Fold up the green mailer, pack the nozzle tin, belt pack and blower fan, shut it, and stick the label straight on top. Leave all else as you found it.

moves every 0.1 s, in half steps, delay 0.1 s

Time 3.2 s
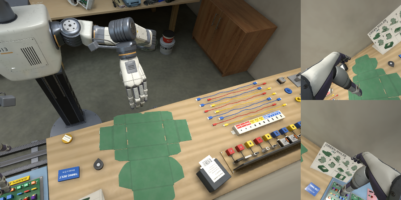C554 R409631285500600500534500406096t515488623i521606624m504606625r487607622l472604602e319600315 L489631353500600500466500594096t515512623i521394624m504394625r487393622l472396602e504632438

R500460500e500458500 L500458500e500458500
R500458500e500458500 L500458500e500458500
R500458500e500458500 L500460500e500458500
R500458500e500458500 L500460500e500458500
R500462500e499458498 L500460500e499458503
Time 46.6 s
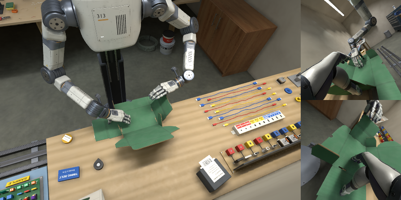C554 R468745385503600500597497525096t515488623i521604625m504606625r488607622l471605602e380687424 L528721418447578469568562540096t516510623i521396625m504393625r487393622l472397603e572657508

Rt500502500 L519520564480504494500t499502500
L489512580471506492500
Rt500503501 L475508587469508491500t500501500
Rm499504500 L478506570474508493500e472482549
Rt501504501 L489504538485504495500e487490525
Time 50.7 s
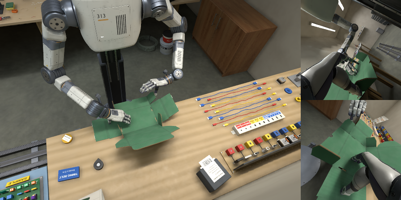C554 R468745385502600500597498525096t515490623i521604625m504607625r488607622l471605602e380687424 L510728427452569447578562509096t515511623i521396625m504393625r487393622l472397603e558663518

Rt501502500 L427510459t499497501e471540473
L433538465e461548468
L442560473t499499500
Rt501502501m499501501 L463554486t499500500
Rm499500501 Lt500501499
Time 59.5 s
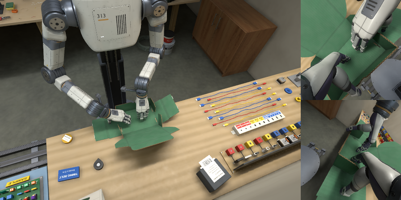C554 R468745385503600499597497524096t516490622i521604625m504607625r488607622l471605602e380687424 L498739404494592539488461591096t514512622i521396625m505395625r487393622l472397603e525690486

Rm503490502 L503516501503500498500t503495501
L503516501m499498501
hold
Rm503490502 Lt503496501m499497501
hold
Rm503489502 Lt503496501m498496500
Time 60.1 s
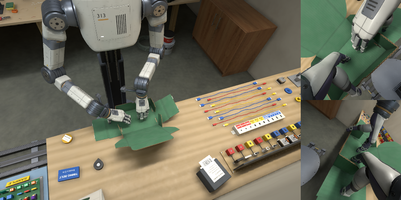C554 R469745385503600499597498524096t515490622i521604625m504607625r488607622l471605602e380687424 L498739404495592538488462591096t515511622i521396625m505396626r487393622l472397603e525690486

Lt504496501
hold
Lm498495500
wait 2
Lm498494499
Rm504488503
Lm498493499
hold
Lm498493499
Lt502496501m498492499
Rt499502500
hold
Lm498491499
Lt501493502i500501500m498496500r500502500l500501501
R493496504m503487502 L504516500t501494502i501500500m498493500l499500500
R495454503503500508500 L505518497506502498500t501493502i500501500m498496500r500504500l500502501
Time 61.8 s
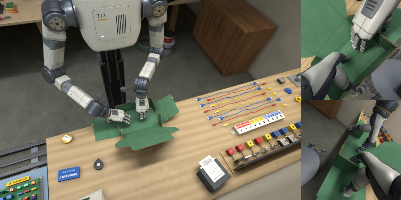C554 R468745385503600499597497524096t515490622i521604625m504607625r488607622l471605602e380687424 L498739404495592538488462592096t516511622i521398625m504395625r487395622l472397603e525690486

R499414498t499499501e494498494 L507518496506504498500
R504388495501502502500t500497501m498506499 Lm498495499l500501500
R483402496504502491500m497510498 L506518498504500500500t501492502i500497499
R450430496505504478500t501498500m497510498 Lt500493502m498494499
R421458495507504467500e409458539 Ll500501501
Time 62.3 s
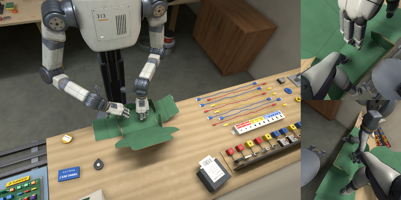C554 R466725386504600501597495523096t515488623i521604625m505602626r488607622l471605602e373685424 L498740403495592538490461592095t516510622i521402626m504399625r487398622l472399604e525691485

R410472496509506461500m500503500e404450551 Lt499494501
R410486493510506460500e417448552
R414500491510504460500e437454550 Lm499493499l500499500
R418518486510504460500e462468545
R421536484509502461500 Lt499497501m499492500
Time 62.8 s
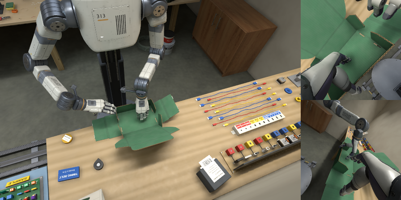C554 R448719386533594507592467519096t515488623i521604625m504607626r488607622l471605602e357675434 L498740403495592539489461591092t516507623i521401626m503399625r487398622l472399604e525691485

R431558484509502461500 L506516501m499492500
R443578484509500461500
R461592487509500461500
R476602492507498462500
R507588500506498468500 Lm499491499
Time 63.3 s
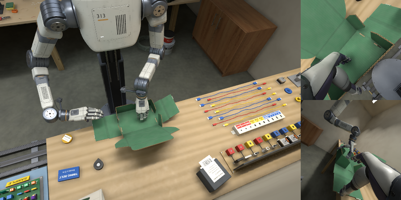C554 R433735383565575513574434514096t515488623i521604625m504607626r488607622l471605602e364680435 L498740403495592538489461592094t515509623i521401626m504399625r487398622l472400604e525691485

R548558512504498476500
R567504512505502492500
R553448505507510507500
R531418492512520519500 Lm500490499
R524422485516526521500
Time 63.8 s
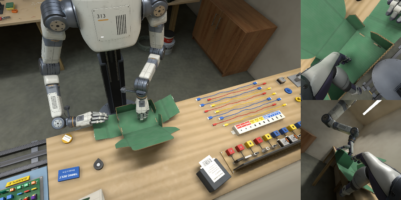C554 R442740384574566515565425510096t515486622i521604625m504607626r488607622l471605602e372684435 L498740403495592538489461592094t515509623i521401626m504399625r487398622l472400604e525691485

R527440483521528522500t500502501
R530456481524526523500
R533464484527522523500t499502501e474484500 Lm500491500
R533470484528520522500
R532476482532520520500t499502501 Lm500491500
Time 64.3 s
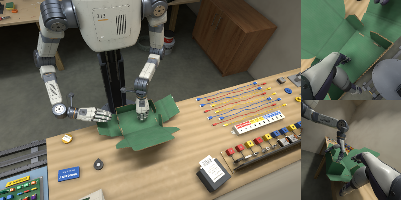C554 R448726381562577513578440483096t516487623i521604625m504607626r488607622l471605602e364679443 L498740403496592538489462592093t516508623i521400626m504398625r487398622l472400604e525691485

R529484479533522519500
R526490474533522519500
R522496472532522517500
R519500469533522515500
R519504469535524514500 Lt498496500
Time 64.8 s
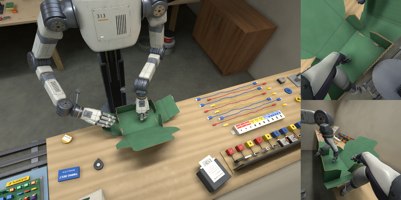C554 R454722377552582524581461456096t514488623i521604625m504607626r488607622l471605602e361678437 L498740403496593538489462592094t516508623i521400626m504398625r487398622l472400604e525691485

R517506468535522514500 Lm501491499
R516508469535524514500
R511508469535524511500 Lt498497501
R508508471534524509500t501501500 Lt498498501
R504510469535526506500 Lt498498501
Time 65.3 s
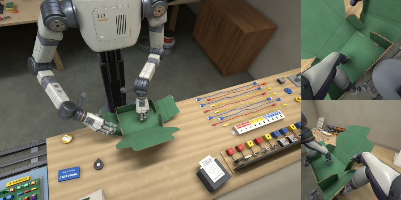C554 R458723369550577539571489431096t514488623i521604625m504607626r488607622l471605602e365680428 L498740403496593538488462592093t515507623i521400626m504398625r487398622l472400604e525691485

R502512470535526504500
R501514471534526502500t502500500
R499514472534526502500
R499514472533526500500
R500514474534524497500t502502501
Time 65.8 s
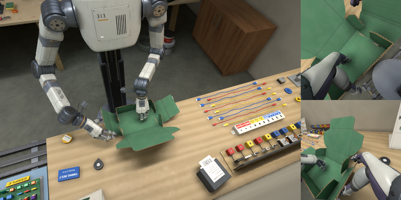C554 R458725364557567548556511418096t514487622i521604625m504607626r488607622l471605602e368682426 L498740403496593538488462592095t515509623i521400626m504398625r487398622l472400604e525691485

R500514474536524496500
R500514474535524495500t502503501
R501514476533524493500
R501516478534524490500t502503501
R502514477535524488500t502502500
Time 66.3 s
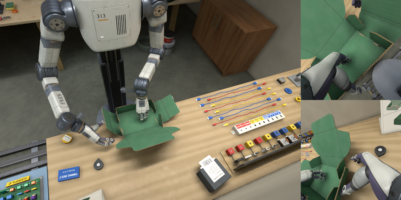C554 R458728358571547552539535415096t515489623i521604625m504607626r488607622l471605602e373685424 L498740403496593538488462592095t515509623i521400626m504398625r487398622l472400604e525691485

R503514479534522486500t502502500
R507514481533522484500 Lm501491500
R510512482532522482500
R520510483530520481500t502501500
R532508487528512480500
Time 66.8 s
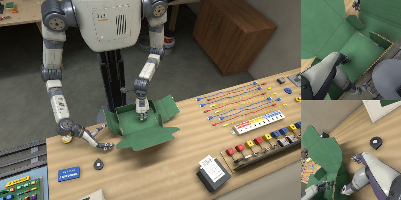C554 R459729354584524548530552420096t516491623i521604625m504607626r488607622l471605602e378687423 L498740403496593538488462592095t515509623i521400626m504398625r487398622l472400604e525691485

R550506497522498482500
R565504509510478486500t501501500
R563496524499466491500
R542490540490460492500t500502501 Lm501491499
R518486550483462496500
